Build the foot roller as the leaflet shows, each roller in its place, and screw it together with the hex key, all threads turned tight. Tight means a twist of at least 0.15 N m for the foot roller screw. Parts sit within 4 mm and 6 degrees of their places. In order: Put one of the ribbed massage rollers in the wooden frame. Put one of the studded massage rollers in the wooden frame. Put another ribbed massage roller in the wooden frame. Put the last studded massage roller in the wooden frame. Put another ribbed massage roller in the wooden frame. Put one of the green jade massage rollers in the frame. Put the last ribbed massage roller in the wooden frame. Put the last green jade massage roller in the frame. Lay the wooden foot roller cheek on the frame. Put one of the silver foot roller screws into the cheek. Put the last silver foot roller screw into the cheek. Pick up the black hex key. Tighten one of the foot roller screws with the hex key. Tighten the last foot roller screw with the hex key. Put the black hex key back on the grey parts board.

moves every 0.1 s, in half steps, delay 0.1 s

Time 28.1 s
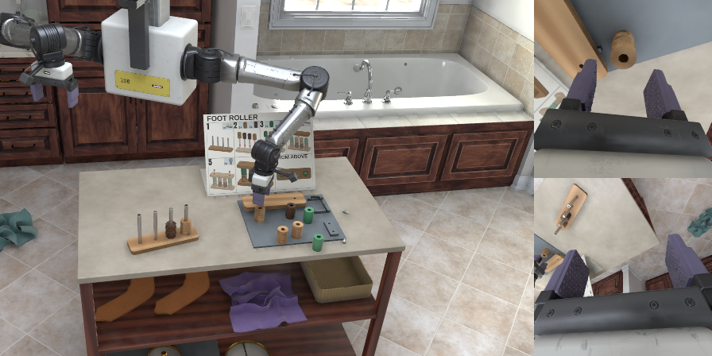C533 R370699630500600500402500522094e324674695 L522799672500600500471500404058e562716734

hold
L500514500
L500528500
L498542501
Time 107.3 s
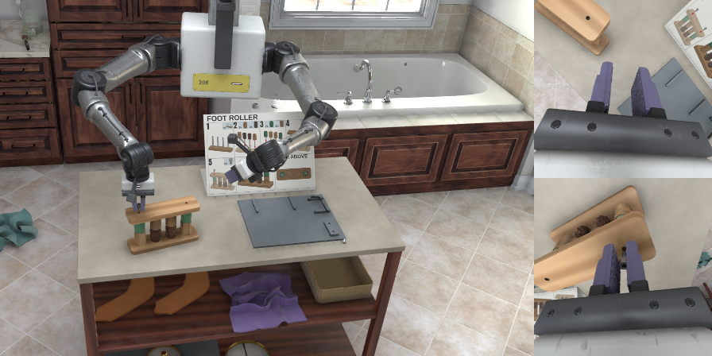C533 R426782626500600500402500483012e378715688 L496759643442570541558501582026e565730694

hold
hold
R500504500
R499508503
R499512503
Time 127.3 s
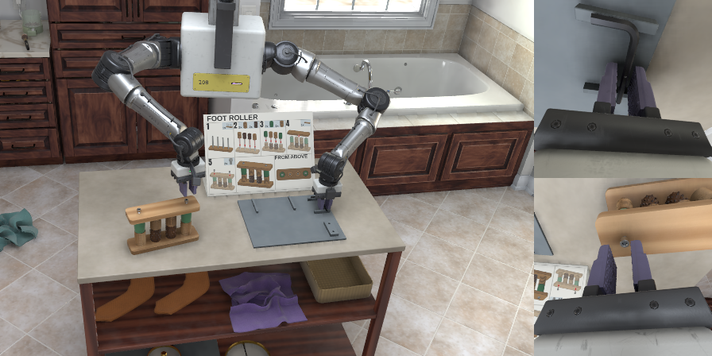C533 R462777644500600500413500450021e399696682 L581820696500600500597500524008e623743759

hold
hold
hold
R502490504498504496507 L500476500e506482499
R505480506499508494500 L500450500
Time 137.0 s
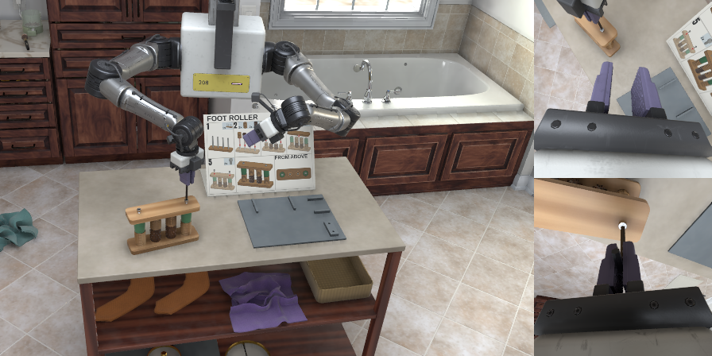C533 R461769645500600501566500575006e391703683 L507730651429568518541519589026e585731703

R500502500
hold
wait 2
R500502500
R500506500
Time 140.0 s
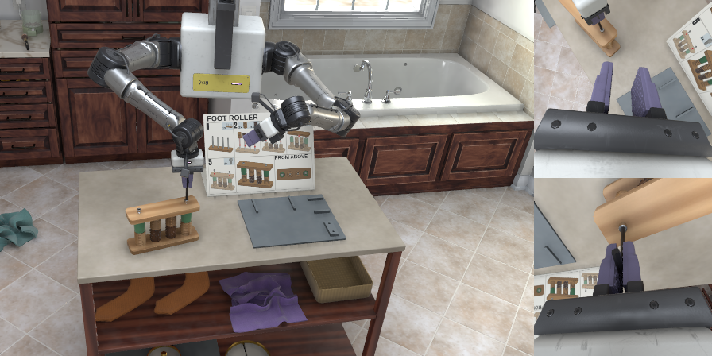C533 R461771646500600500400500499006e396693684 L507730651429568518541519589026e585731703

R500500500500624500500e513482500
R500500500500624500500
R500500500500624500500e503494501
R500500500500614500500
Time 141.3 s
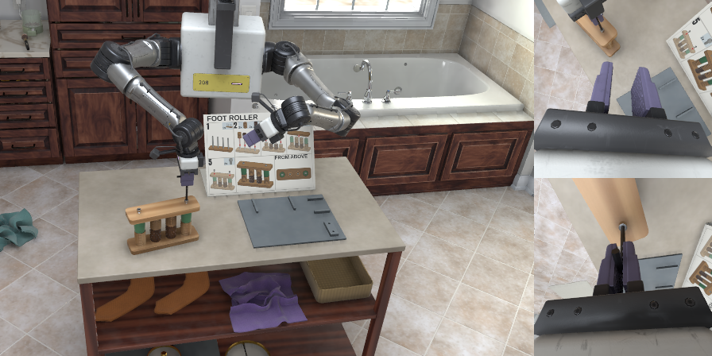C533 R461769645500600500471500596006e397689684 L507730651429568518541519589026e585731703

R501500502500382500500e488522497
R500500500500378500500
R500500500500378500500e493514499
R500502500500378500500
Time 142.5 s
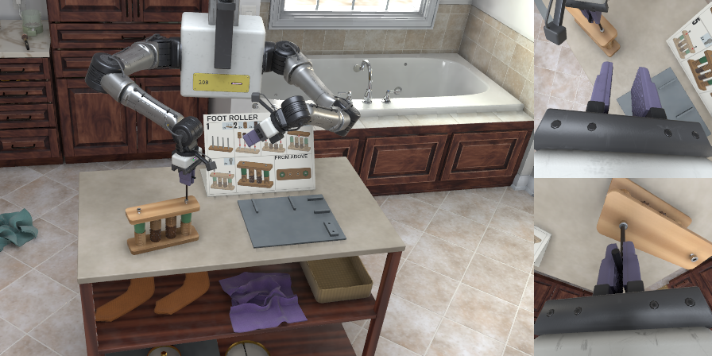C533 R461769646500600500474500403006e392700684 L507730651429568518541519589026e585731703

R500500500500376500500
R500500500500378500500e496510500
R500500500500378500500
R500498500500378500500e500504500
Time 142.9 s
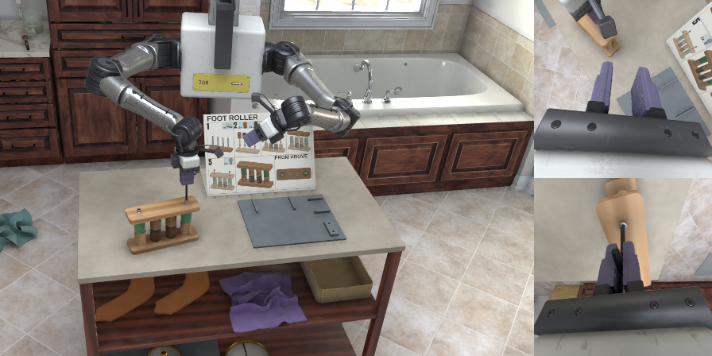C533 R460769646501600500558499419006e391702684 L507730651429568518541519589026e585731703

R500502500500378500500 Le503498501
R502500499500378500500
R501500497500376500500
R499500498500378500500e497512499
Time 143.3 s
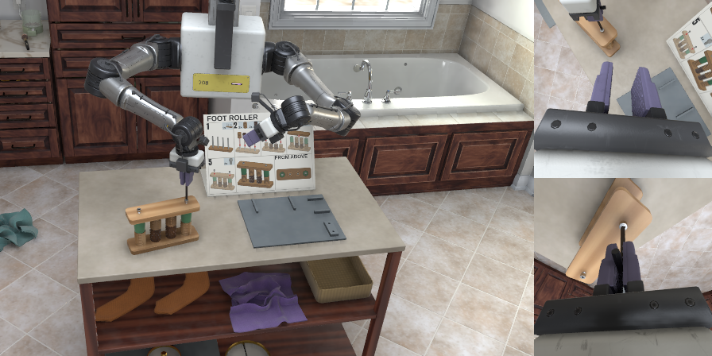C533 R461769645500600500600500494006e391704683 L507730651429568518541519589026e585730703

R498500501500378500500 L500500500
R500500500500386500500e500502500
R500502500500426500500
R500498500500470500500
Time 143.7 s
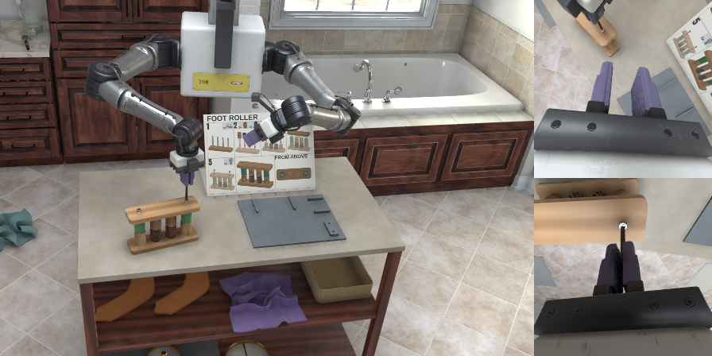C533 R461770645500600501572500569006e391705683 L507730651429568518541519589026e585730703

R500498500
hold
hold
R500506500
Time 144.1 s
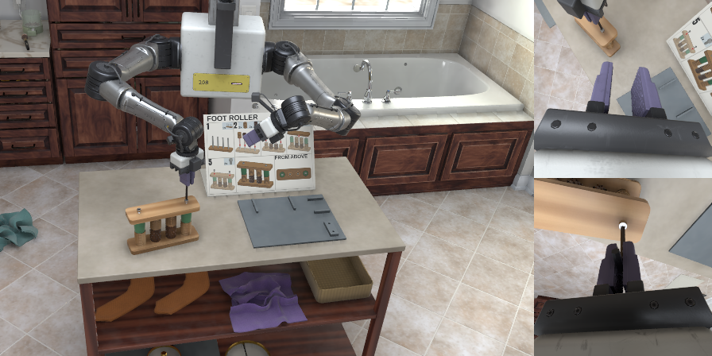C533 R461769645500600501568500573006e391705683 L507730651429568518541519589026e585730703

R500510500
R500512500
hold
hold
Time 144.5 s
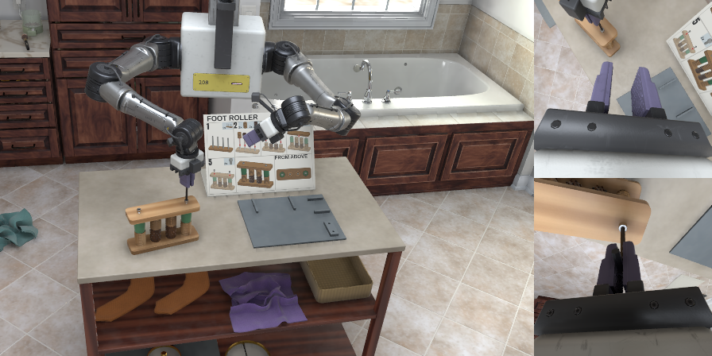C533 R461771645500600501568500573006e391706683 L507730651429568518541519589026e585730703

hold
R500500500500548500500
R500500500500598500500e500496500
R500500500500620500500
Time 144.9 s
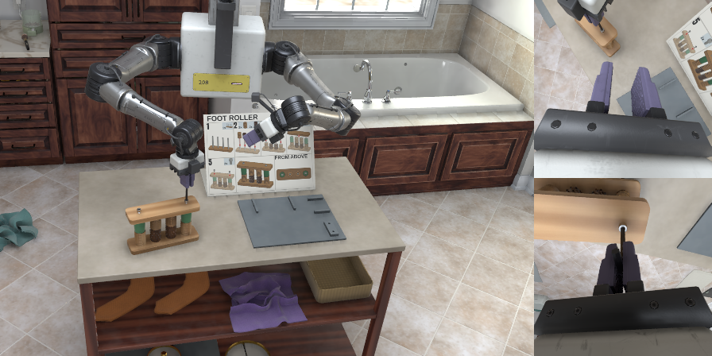C533 R461771645500600501589500546006e391706683 L507730651429568518541519589026e585730703

R500500500500620500500e503486501
R500500500500622500500
R500500500500624500500
R500500500500622500500e500494500
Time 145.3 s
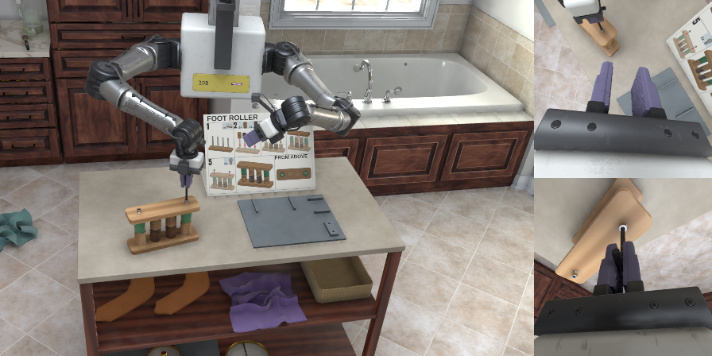C533 R461771645501600500592500461006e391704683 L507730651429568518541519589026e585730703

R500500500500622500500
R500500500500622500500e504486500
R500500500500622500500
R501500502500622500500
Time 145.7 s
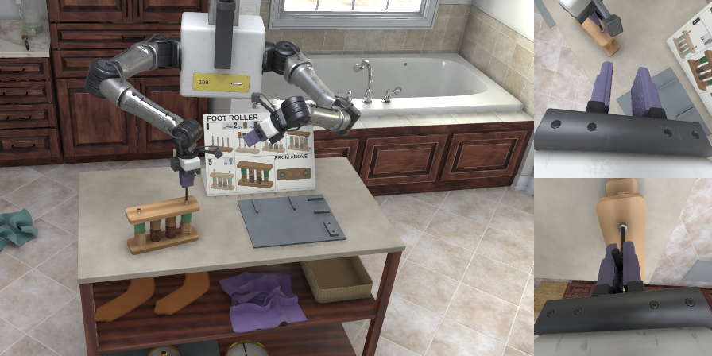C533 R460771645501600500530500404006e392702683 L507730651429568518541519589026e585730703

R501500502500622500500e506488499
R500500500500624500500
R500500500500624500500e511484499
R500500500500622500500
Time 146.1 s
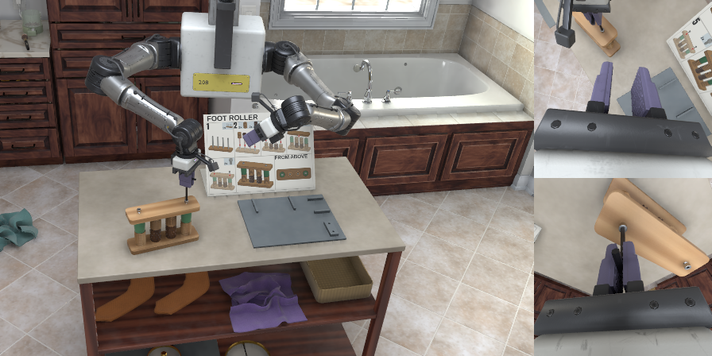C533 R461771646500600499445499417006e393699683 L507730651429568518541519589026e585730703

R500500500500622500500
R502500499500622500500e504490500
R502500499500622500500
R500500500500622500500e509482500
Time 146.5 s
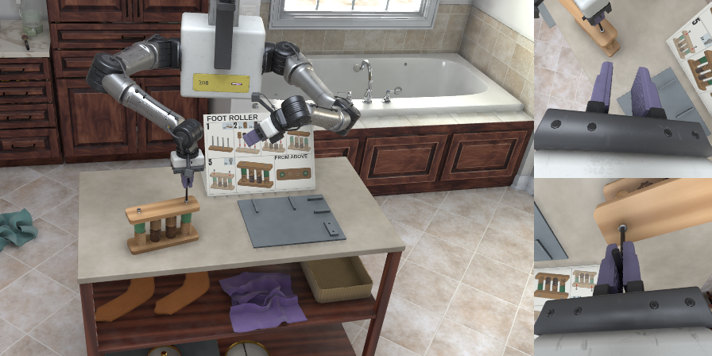C533 R461771646499600500401499489006e394698683 L507730651429568518541519589026e585730703

R500500500499624498500
R500500500500624500500e512480501
R502500499500622500500
R502500499500622500500
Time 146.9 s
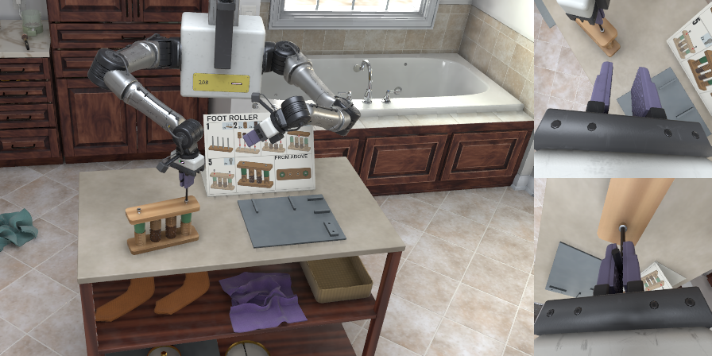C533 R461771645499600500429499570006e396694684 L507730651429568518541519589026e585730703

R500500500500614500500e505486502
R500500500499574498500
R500500500500530500500
hold
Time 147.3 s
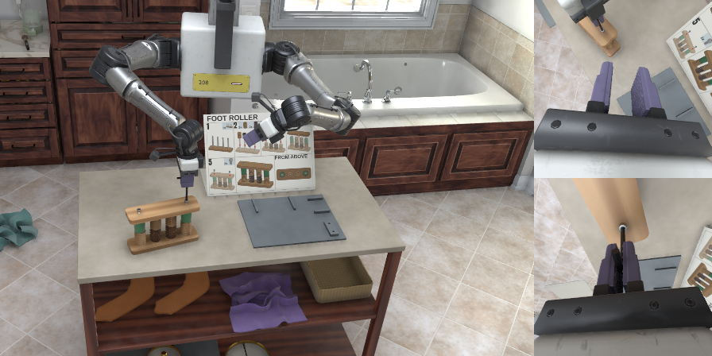C533 R461771645500600500476500597006e397692684 L507730651429568518541519589026e585730703

R500500500500500500500
R500498500
R500492500
R500486500500492500500
R500488500500452500500
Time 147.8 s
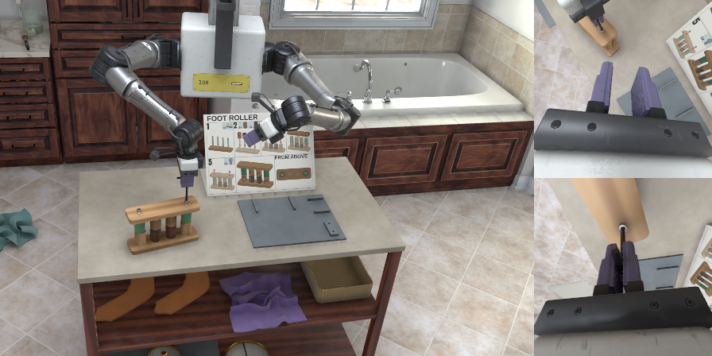C533 R461771645500600500476500597006e397691684 L507730651429568518541519589026e585730703

R500496500500406500500e496506500
R501500502500382500500
R500500500500378500500
R500500500500378500500e490520498
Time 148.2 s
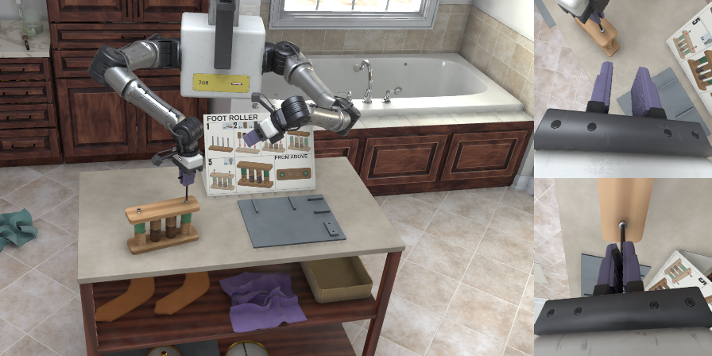C533 R461770646500600500421500562006e395694684 L507730651429568518541519589026e585730703

R500500500500378500500
R500500500500378500500e497508499
R498502501500378500500
R500500500498378501500
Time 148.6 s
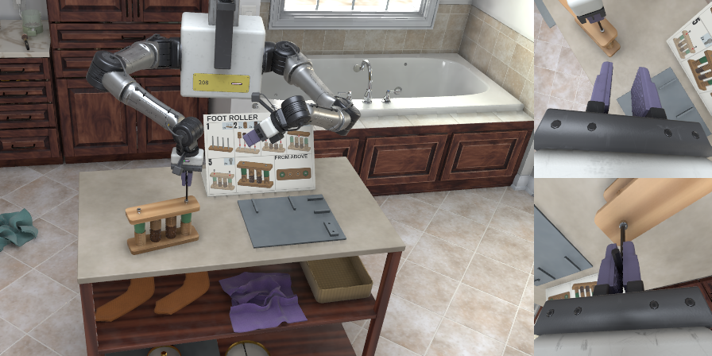C533 R461770646500600500402500479006e393697684 L507730651429568518541519589026e585730703

R500500500500378500500e491516500
R500500500500378500500
R499500498500378500500e496508500
R500500500500376500500
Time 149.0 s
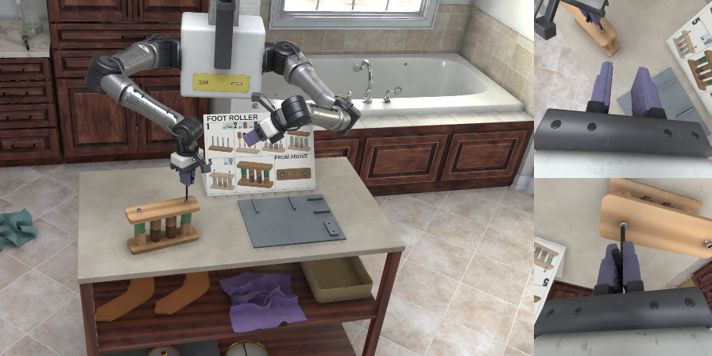C533 R461770645500600499454500411006e392700684 L507730651429568518541519589026e585730703

R500498500500376500500e498504501
R500500500498376501500
R500500500498378501500
R500500500500378500500e496508500
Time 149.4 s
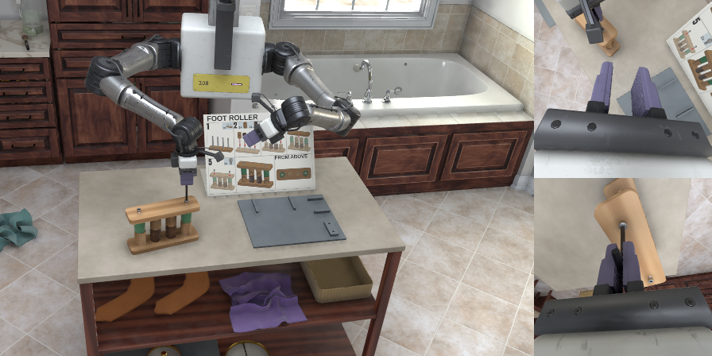C533 R461770646500600499540499408006e391702684 L507730651429568518541519589026e585730703

R499500498500378500500
R499500498500378500500
R500502500500378500500e500506500
R500500500500378500500
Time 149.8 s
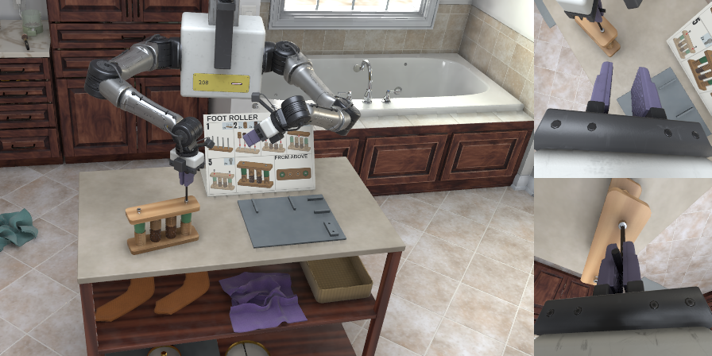C533 R460770645500600500596500472006e391704684 L507730651429568518541519589026e585730703

R502498499500376500500
R500498500500376500500e497510499
R500500500500386500500
R500502500500426500500
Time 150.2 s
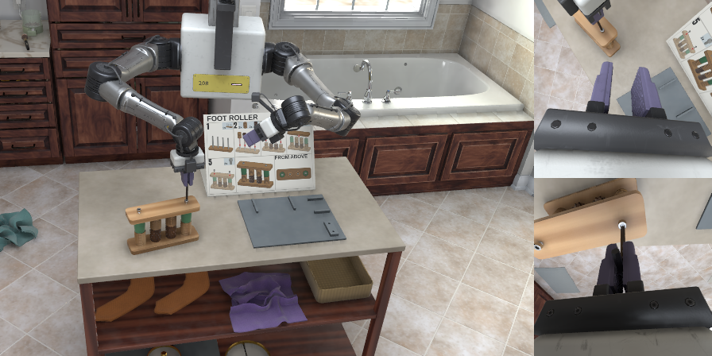C533 R461769645500600501583500556006e391706683 L507730651429568518541519589026e585730703

R500502500
hold
R500498500500500500500
R500500500
R500504500
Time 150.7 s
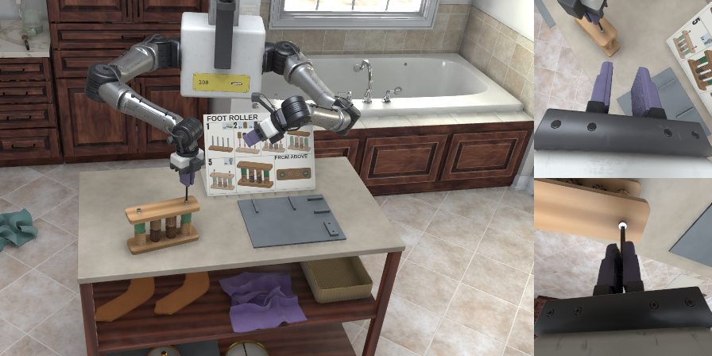C533 R461770645500600501568500573006e390706683 L507730651429568518541519589026e585730703

R500510500
R500512500e502500499
hold
hold
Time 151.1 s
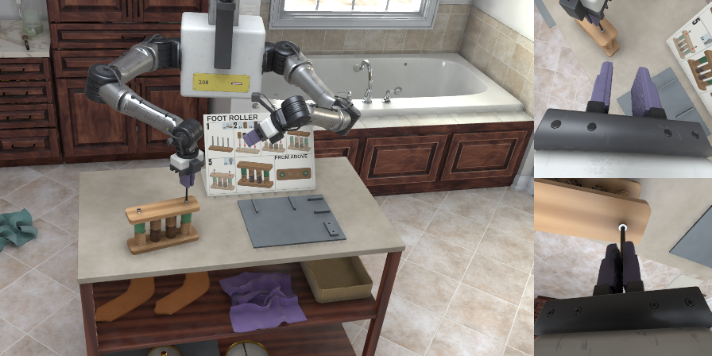C533 R461771645500600501568500573006e391706683 L507730651429568518541519589026e585730703

hold
hold
R500500500500548500500
R500500500500596500500e501492502
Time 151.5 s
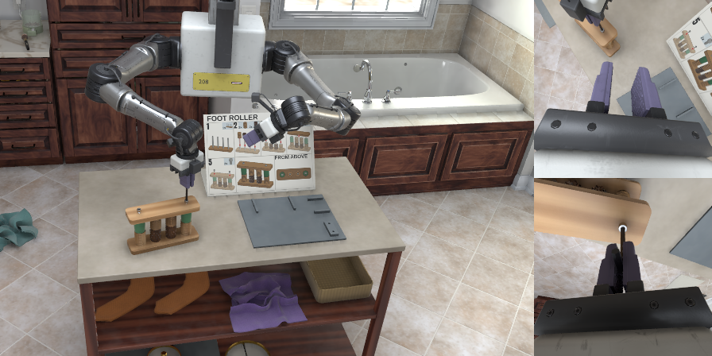C533 R461771645500600501570500571006e391707683 L507730651429568518541519589026e585730703

R500500500500620500500
R500500500500622500500
R500500500500624500500e500490500
R500500500500624500500
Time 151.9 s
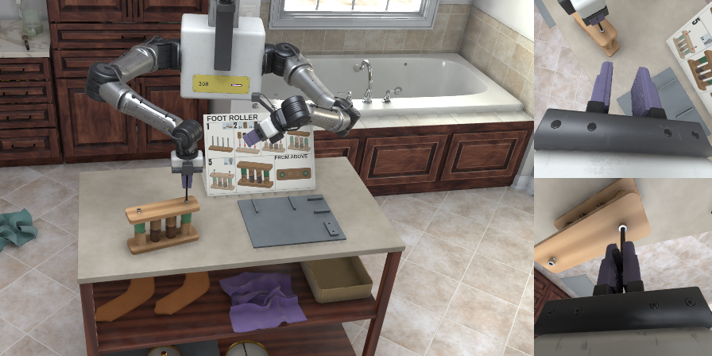C533 R461772645500600500600500494006e391705683 L507730651429568518541519589026e585730703

R500500500500622500500
R500500500500622500500e503490501
R500500500500622500500
R500500500500622500500
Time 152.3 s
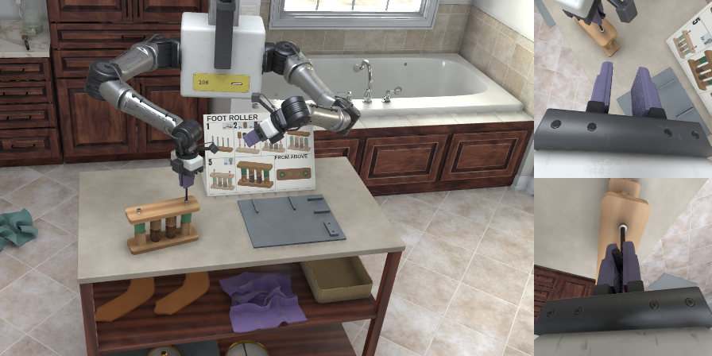C533 R460772645501600500559500419006e391703683 L507730651429568518541519589026e585731703

R500500500500622500500e506488499
R500500500500622500500
R500500500500622500500
R500500500500622500500e506488499
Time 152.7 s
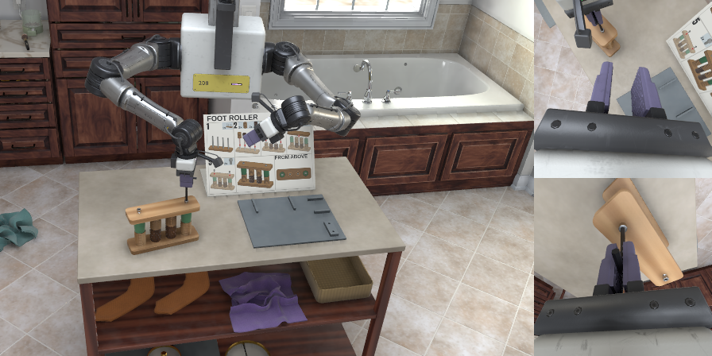C533 R460772646500600500475500403006e392702683 L507730651429568518541519589026e585730703

R500500500500622500500
R500500500500622500500
R500500500500622500500e506490499
R500500500500624500500
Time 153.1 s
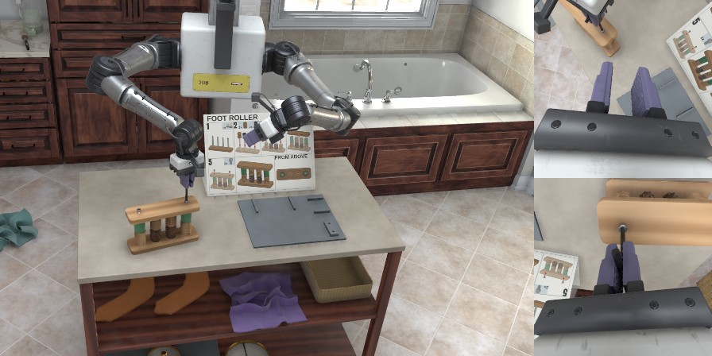C533 R461772646500600499409500458006e393699683 L507730651429568518541519589026e585730703

R502500499500622500500e509484500
R500500500500622500500
R500500500500622500500
R500500500500624500500e507486501
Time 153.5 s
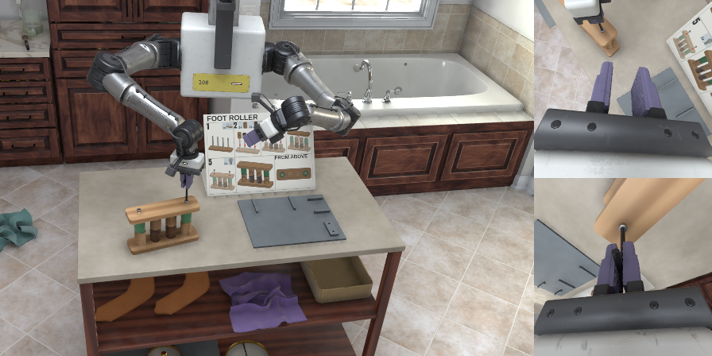C533 R461772646500600500410500543006e394697683 L507730651429568518541519589026e585730703

R500500500500622500500
R500500500500614500500e512480501
R500500500500574500500
R500500500500530500500
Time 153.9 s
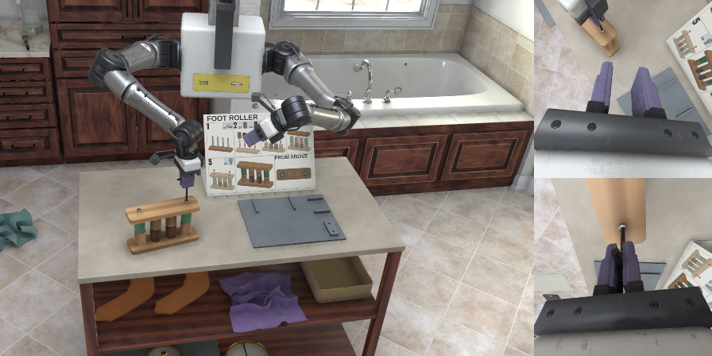C533 R461772645500600500470500595006e396693684 L507730651429568518541519589026e585730703

hold
hold
R500492500
R500486500500492500500
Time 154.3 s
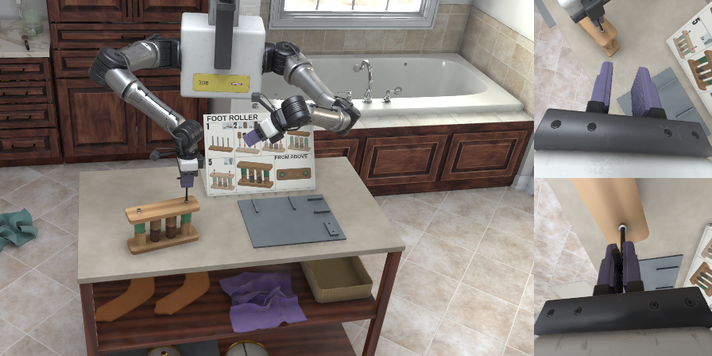C533 R461772645500600500476500597006e396693684 L507730651429568518541519589026e585730703

R500486500500452500500
R500496500500408500500
R500502500500384500500e495514498
R500500500500378500500
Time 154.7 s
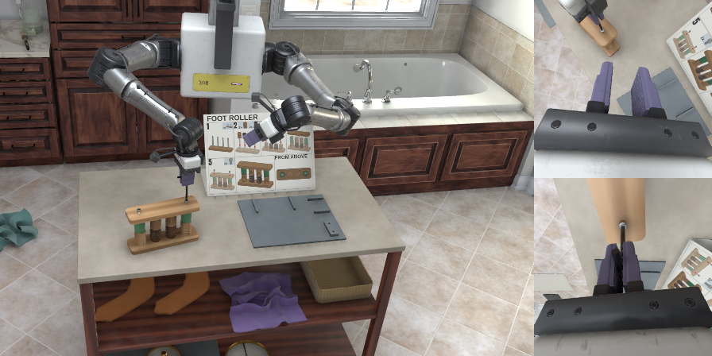C533 R461770645500600500437500577006e395695684 L507730651429568518541519589026e585730703

R500500500500378500500
R500500500500378500500e493514499
R501500502500378500500
R500500500498378501500
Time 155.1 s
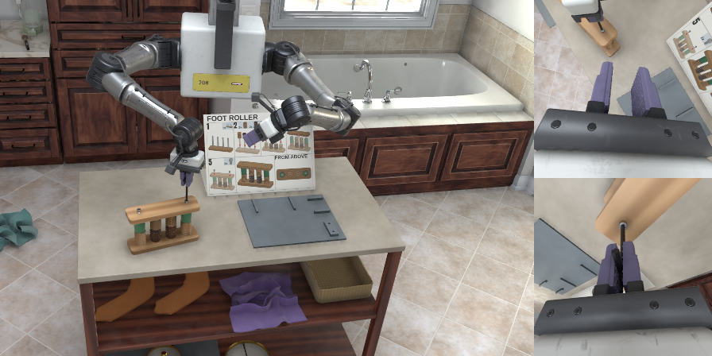C533 R461770645500600500400500501006e393698684 L507730651429568518541519589026e585730703

R498502501500376500500e496510500
R498500501500376500500
R500498500500378500500
R500500500500378500500e496510500
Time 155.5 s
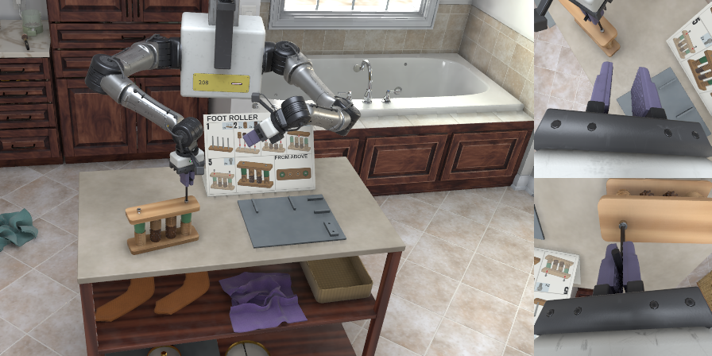C533 R460770646500600500436500423006e392701684 L507730651429568518541519589026e585730703

R500500500500378500500
R499500498498378501500
R499500498498376501500e496510500
R500500500500376500500
